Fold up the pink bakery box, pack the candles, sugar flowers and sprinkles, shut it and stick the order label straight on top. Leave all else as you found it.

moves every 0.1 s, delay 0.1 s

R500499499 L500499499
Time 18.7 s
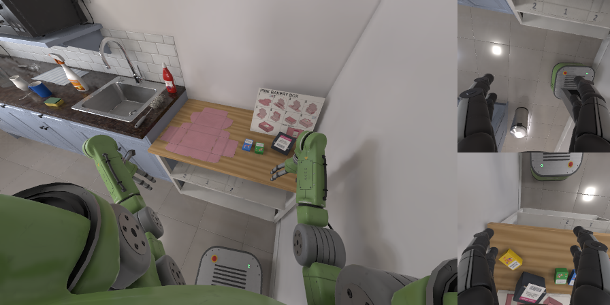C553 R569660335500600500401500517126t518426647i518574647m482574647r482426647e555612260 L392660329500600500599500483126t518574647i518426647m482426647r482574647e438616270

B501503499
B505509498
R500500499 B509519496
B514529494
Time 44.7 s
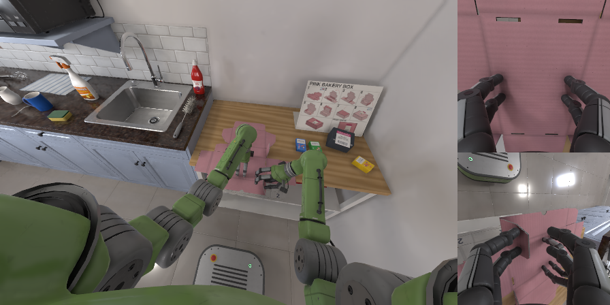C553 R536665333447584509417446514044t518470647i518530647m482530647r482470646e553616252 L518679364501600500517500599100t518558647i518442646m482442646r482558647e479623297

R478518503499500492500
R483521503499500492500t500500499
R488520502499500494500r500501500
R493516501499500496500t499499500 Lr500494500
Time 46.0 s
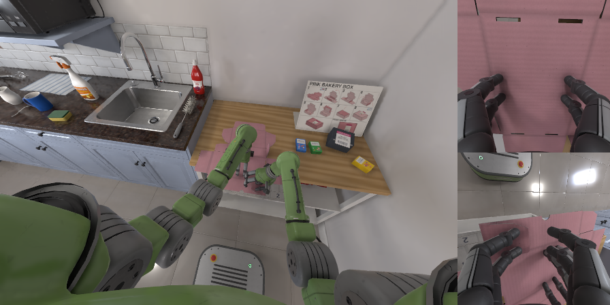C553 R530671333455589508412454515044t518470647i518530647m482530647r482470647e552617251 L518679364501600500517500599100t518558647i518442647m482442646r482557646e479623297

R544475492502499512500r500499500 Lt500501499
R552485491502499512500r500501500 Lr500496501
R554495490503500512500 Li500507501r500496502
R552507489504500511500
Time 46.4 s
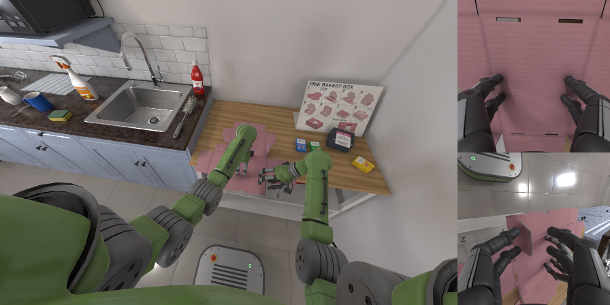C553 R548662330440580511421440512044t519470647i518530647m482530647r482469647e558614252 L518679364500600500517500599100t518558646i518442647m482442646r482557646e479623297

R548519488506500509500 Lt500500501
R534534490509500503500
R519546492512500497500
R510549496514500494500e495517490 Le500506499
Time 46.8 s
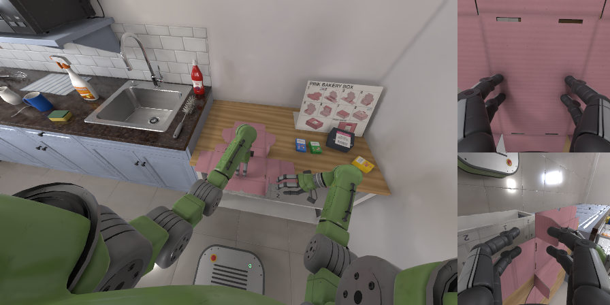C553 R565672326433571519428431505044t519470647i518530647m482530647r482470647e562620251 L517679364501600500517500599101t518559647i518442647m482442646r482557647e478623297

R506546501516501493500 Lr500497501
R504537507517501492500
R502530511519502492500
R502519513519502493500 Lr500497500
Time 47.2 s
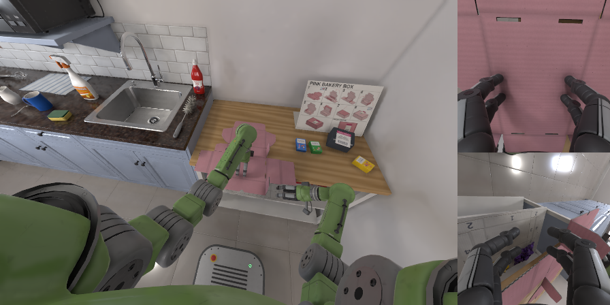C553 R568689328439571536422438490044t519470647i518530647m482530647r482470647e559627247 L518678364501600500517500599100t518559647i518442647m482442646r482557647e479624297

R501512511518502494500
R501506510517502494500
R500503509517502494500
R501502509517502495500
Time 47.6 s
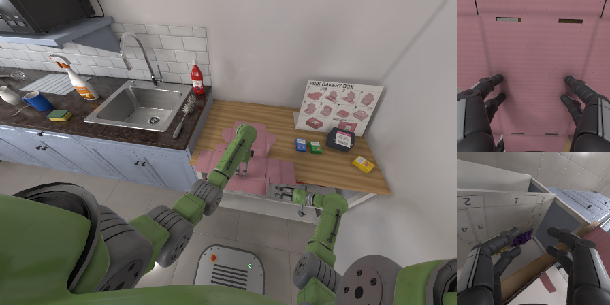C553 R569693333445564554417448477044t519470647i518530647m482530647r482470647e556631242 L518678364501600500517500599101t518559647i518442647m482442646r482557647e479624297

R501502510517502495500 Lr500498501
R501501510517503495500
R501499509516502496500 Li500506501
R501490505508501498500
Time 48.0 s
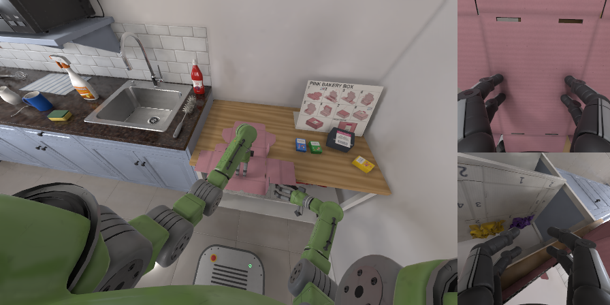C553 R570693338451551571413462468044t519470647i518530647m482530647r482470647e553634239 L518678364501600500517500599100t518559647i518442646m482442646r482557647e479624297

R502480503500500500500
R498475501494498503500
R495473502492497504500 Lr500498501
R493469505492497504500
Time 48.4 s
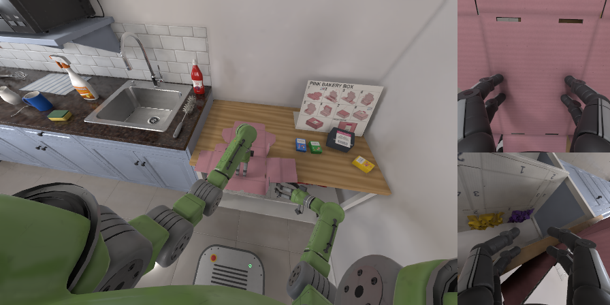C553 R568687337448554566416456469044t519470647i518530647m482528647r482460648e553632239 L517678364501600500516500599101t518559647i518442646m482442646r482557647e479624297

R490465508493497504500r500511498 Lr500499501
R487463511494497503500t499500499m500504500r500519496 Li500507502
R485464514495497501500r500525496
R482486506492497501500m500505501r500507499
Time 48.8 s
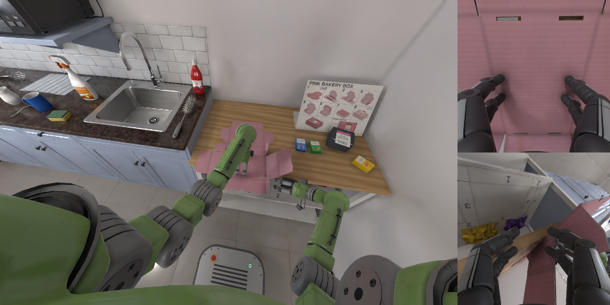C553 R564677340442558558419448472044t519470647i518530647m482527646r482470646e555628243 L517678364501600500516500599096t518559647i518446647m482442646r482558647e479623298

R486493504493499501500r500499501 Li500501501r500498500
R487495503494500501500m500505501r500496502 Li500500501
R487495502494500501500 Li500500501
R491497501m500504500 Li500499501r500499500
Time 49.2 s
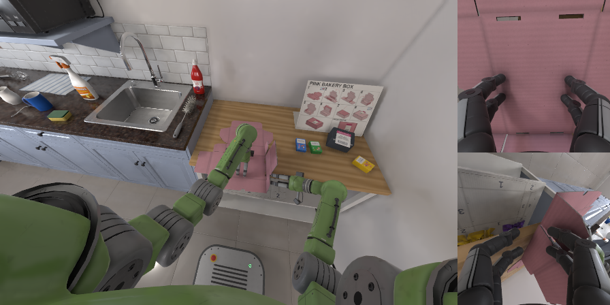C553 R558673341441563550421443477044t518470646i518530647m482529647r482471647e555626244 L518678364500600500516500599097t518559647i518445647m482442646r482557647e479623298

R496499500 Li500498501
Rm500504500
Li500497500
R501501499t500497500i500503499m500507500r500497499 Lt500496500i500501500m500503500r500497500
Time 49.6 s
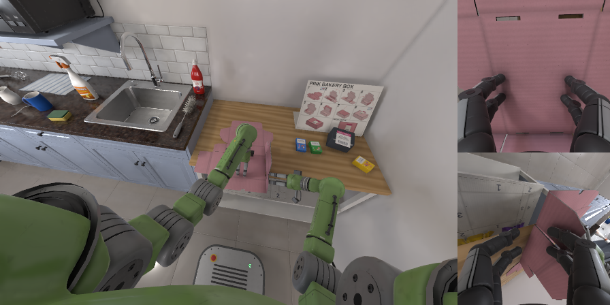C553 R557673341440563549421443478044t518470646i518530647m482530646r482471647e555626244 L518678364500600500516500599098t518559647i518445647m482442646r482557647e479623297

R511506496500498502500t500491501i500508500m500514500r500491500 Lt500491499i500507499m500509500r500492500
R522512493499497504500t500486501i500514500m500521500r500486500 Lt500488500i500511500m500513500r500488500
R525517489498497504500t500483500i500517500m500526498r500483500 Lt500489500i500512500m500513500r500487500
R519518486496498504500t500483500i500518500m500529497r500481500 L497506498t500492500i500514500m500513500r500486500
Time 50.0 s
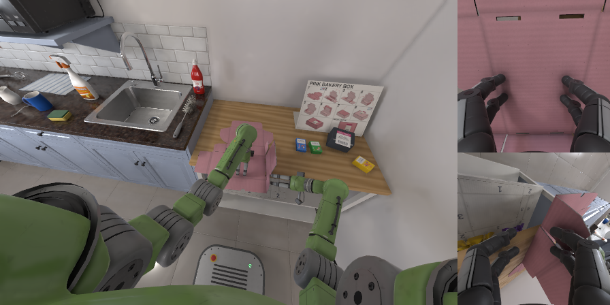C553 R564677339437561547424440476064t518459647i518539647m482544647r482461647e560627248 L518678364501600500516500599088t518551646i518447646m482449646r482553646e479624297

R507510480487499504500t500485500i500516500m500523497r500484500 L497498498i500513501m500513501r500487501
R497497476478499503500m500505501e503495504 L496489500500499500500t500494500i500513501m500513501r500487501
R490479477473500500500m500494502e499488504 L490482507498493496500t500495500i500512500m500512500r500488500e500496501
R486465481473501497500i500502499m500491502 L482480515496485491500t500494500i500511500m500505500r500495500
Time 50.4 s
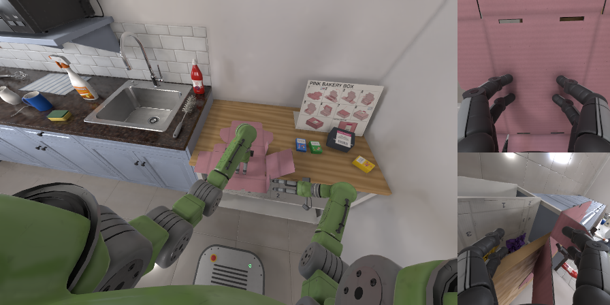C553 R566679330433566532428432489099t518442647i518557647m482566645r482443647e561624249 L517676363501600499515500599066t518543646i518461647m482463647r482538647e478623297

R483454486473501493500m500494501 L476483521495480488500t500492500i500505500m500505500r500495500
R480452491475499491500 L472485524494477486500t500496500i500501500m500501500r500499500
R479462501485491490500 L471486526494476486500t500486498i500520495m500522495r500478495
R478476511497482491500 L471486526494476486500t500498500i500502500m500502500r500498500
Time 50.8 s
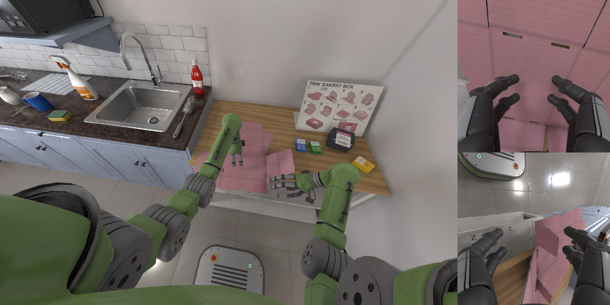C553 R560662324440580507421440512100t518442647i518558646m482559646r482443647e560612253 L508669373519598495486508599052t518536646i518468647m482469647r482532647e469619305

R478488518504476491500 L472487525493476486500t500496501r500501501
R478494521507475491500 L473487525494476485500t500501501r500508502
R477496522508474491500 L474491523494476485500
R477496522508474491500 L474495521494476486500
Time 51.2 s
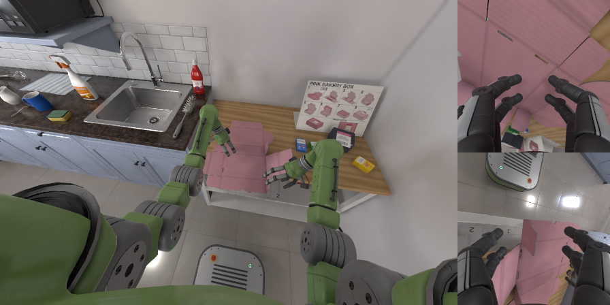C553 R551658331452587493414451482100t518442647i518558646m482558646r482443647e558610263 L497664383541591496457523587044t518530647i518471646m482471647r482529647e459616310

R477496521508474492500 L475500518494476486500
R477496521509474492500 L477504516494476487500
R478497521509474491500 L479508513494477487500
R478497521509474491500 L480509512495477487500
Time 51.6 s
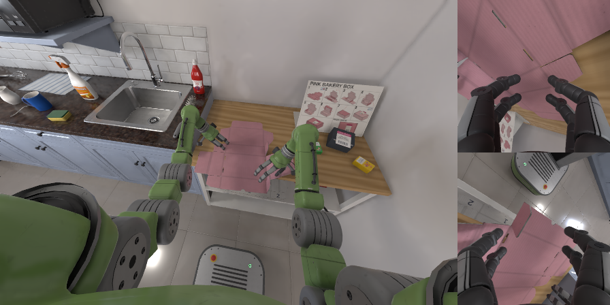C553 R542657341467594488424466445100t518442647i518558646m482558646r482443647e554610273 L488664391558581505436541565044t518530647i518470647m482471647r482530647e451617310

R477501520508475492500 L479511512495477487500
R476505520508476492500 L481510511495479487500
R475512520508478492500 L488506507497486492500
R474517519507479493500
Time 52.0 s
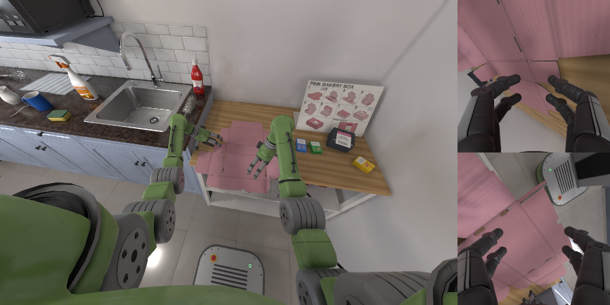C553 R533659350483598489446482418100t518442647i518558646m482558646r482443647e547612281 L480669397569570519429558540044t518530647i518470647m482471647r482530647e446620308

R474521518507480494500 L501499499500499500500
R474523518507481494500
R473525518507481494500
R475523517507482494500
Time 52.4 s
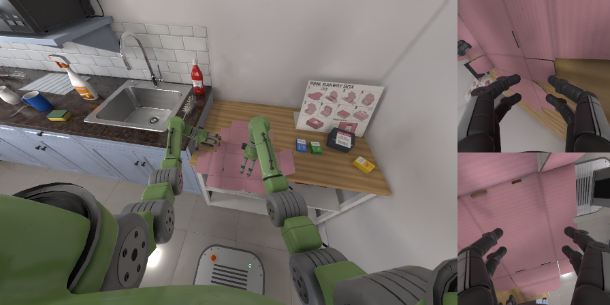C553 R520669359496600495474495403100t518442647i518558646m482558646r482442647e539616287 L479669397569570520429559538044t518530647i518470647m482471647r482530647e446620308

R484514510505489496500
hold
hold
R502500498
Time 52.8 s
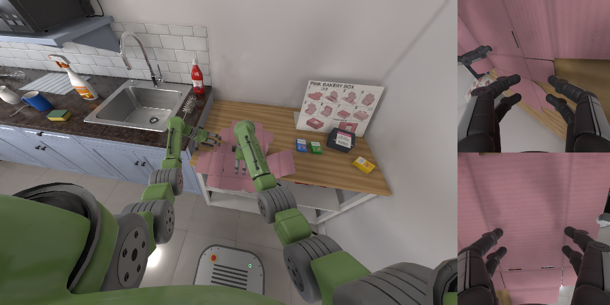C553 R516673362500600499484499401100t518442647i518558646m482558646r482442647e536617288 L480669397569570520429559538044t518530647i518470647m482471647r482530647e446620307

hold
R501500499
R501500499
R502501499 L502499498
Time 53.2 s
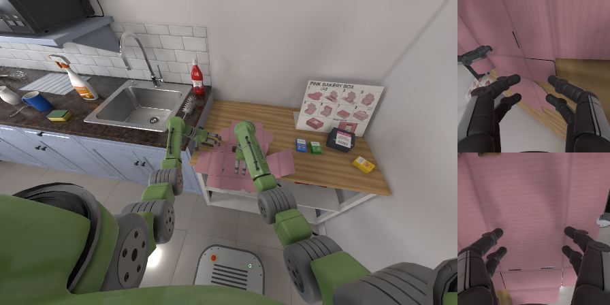C553 R516673362500600500484500401100t518442647i518558646m482558646r482442647e536617288 L479669397569570520429559538044t518530647i518470647m482471647r482530647e446620308

hold
R502499498
hold
hold
